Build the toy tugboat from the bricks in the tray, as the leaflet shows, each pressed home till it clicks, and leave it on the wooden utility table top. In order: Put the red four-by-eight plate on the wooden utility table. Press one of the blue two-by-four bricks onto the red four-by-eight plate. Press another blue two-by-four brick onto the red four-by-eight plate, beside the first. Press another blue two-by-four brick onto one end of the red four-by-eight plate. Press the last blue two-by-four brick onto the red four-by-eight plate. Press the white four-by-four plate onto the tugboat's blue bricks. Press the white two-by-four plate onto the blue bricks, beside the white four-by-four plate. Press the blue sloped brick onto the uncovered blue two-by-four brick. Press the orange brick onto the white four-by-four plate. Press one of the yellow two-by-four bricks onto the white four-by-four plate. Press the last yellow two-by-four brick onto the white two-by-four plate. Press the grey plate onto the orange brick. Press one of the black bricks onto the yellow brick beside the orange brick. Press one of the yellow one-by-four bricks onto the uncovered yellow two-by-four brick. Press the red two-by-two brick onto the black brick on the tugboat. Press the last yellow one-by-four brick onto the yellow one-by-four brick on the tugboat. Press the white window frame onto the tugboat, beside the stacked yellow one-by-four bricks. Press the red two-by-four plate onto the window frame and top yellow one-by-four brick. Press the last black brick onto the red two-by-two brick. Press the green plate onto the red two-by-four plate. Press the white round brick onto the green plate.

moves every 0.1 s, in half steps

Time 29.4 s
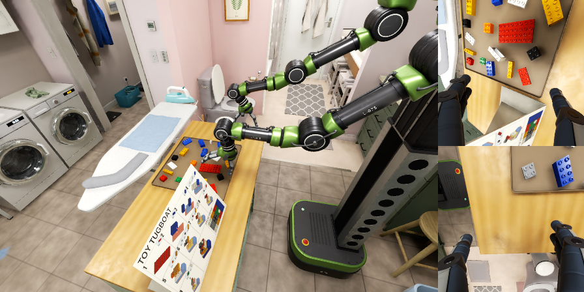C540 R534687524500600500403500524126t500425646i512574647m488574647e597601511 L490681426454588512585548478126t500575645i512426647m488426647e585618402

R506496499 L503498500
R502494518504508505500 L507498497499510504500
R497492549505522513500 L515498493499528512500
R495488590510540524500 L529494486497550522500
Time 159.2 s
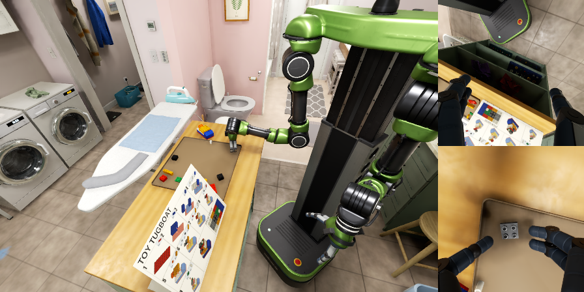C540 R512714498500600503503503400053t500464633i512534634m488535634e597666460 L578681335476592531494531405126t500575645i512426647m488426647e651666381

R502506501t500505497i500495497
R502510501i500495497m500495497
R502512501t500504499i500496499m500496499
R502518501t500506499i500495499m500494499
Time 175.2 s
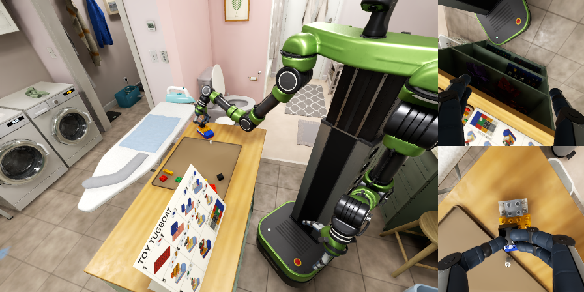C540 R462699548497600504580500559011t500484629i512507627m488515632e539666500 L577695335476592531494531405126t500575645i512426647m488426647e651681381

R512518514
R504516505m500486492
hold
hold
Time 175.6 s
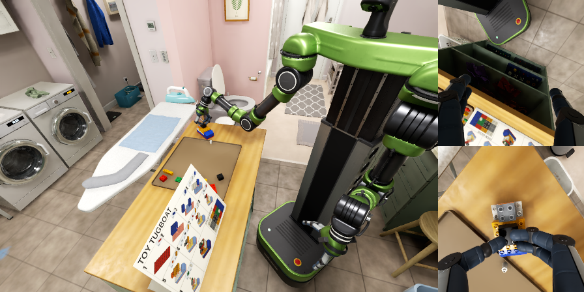C540 R463702550497600504581500558011t500484629i512507627m488515632e540666500 L577695335476592531494531405126t500575645i512426647m488426647e651681381

hold
hold
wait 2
Rt500509496m500486491
hold
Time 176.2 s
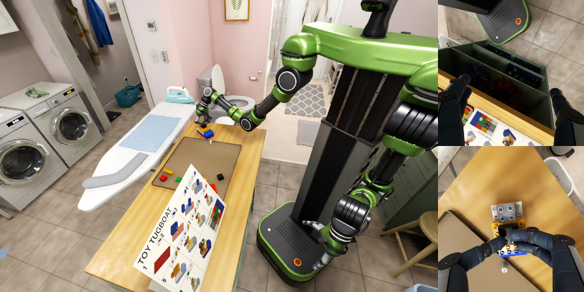C540 R463702550497600504581500558011t500483630i512507627m488515632e540666500 L577695335476592531494531405126t500575645i512426647m488426647e651681381

hold
R502500501498504506500
R500500503494506513500
R500504503
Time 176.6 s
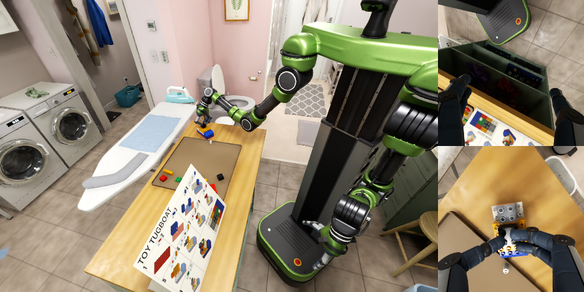C540 R463702551493600503582504556011t500483630i512507627m488514631e541666500 L577695335476592531494531405126t500575645i512426647m488426647e651681381

R500504503
R503510500
R503514500
R504520498
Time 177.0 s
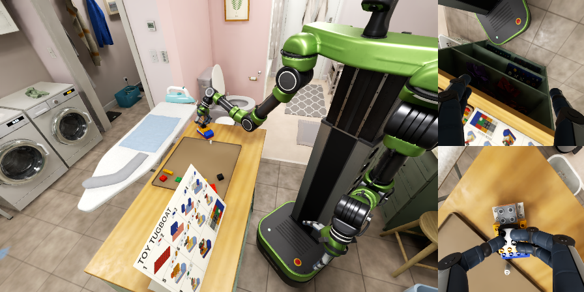C540 R463703551491600502583507556011t500483630i512507627m488514630e542667500 L578695335476592531494531405126t500575645i512426647m488426647e651681381

R504522498
R504522498500500500500t500510495m500488494
R504524498
Rt500511493m500490497
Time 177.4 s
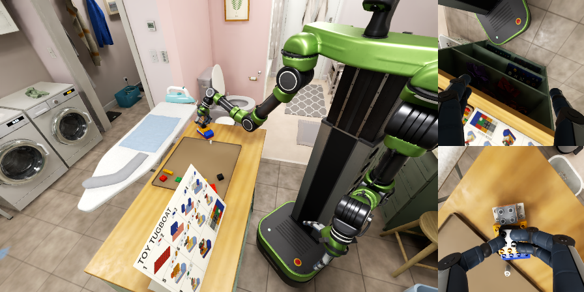C540 R463703551490599502583507556010t500483629i512507626m488514629e542667500 L578695335475592531494531405126t500575645i512426647m488426647e651681381

hold
hold
R507528497498500499500
R507534497496500502500
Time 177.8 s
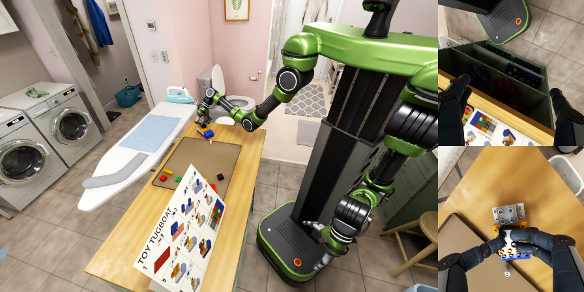C540 R463703551489599502583508556011t500483629i512507626m488514629e542667500 L578696335476592531494531405126t500575645i512426647m488426647e651681381

R508534499493498507500
R508534499491498509500
R507534497498500499500
R503532495507502483500
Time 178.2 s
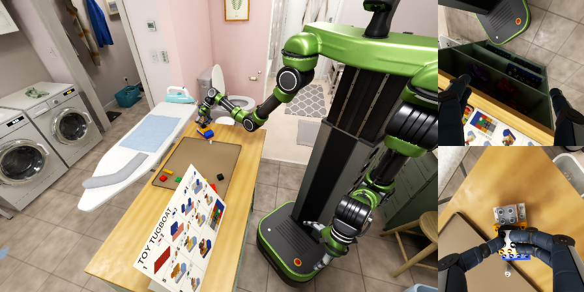C540 R463704551486599500582512556011t500482628i512506625m488513628e544667501 L578696335475592532494531405126t500575645i512426647m488426647e651681381

R502532494516502470500
R500532493519502467500
R502532494516502474500
hold
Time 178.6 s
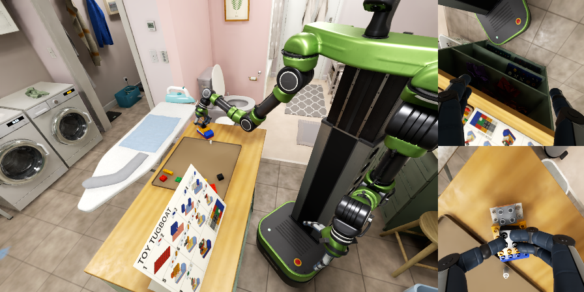C540 R462704551500600509583495555010t500484626i512507626m488516629e539666500 L578696335475592532494531405126t500575645i512426647m488426647e651681381

hold
hold
hold
R507534497506500502500
R507534497511498505500
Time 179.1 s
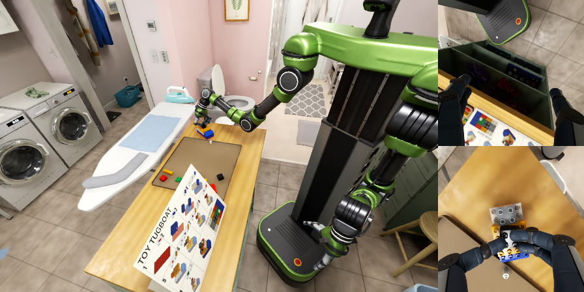C540 R462703551500599511583494555010t500485626i512507626m488516630e539666499 L578696335475592532494531405126t500575645i512426647m488426647e651681381

R506534499498500496500
R504534501482500484500
R504534501482502484500
R507534500495500494500
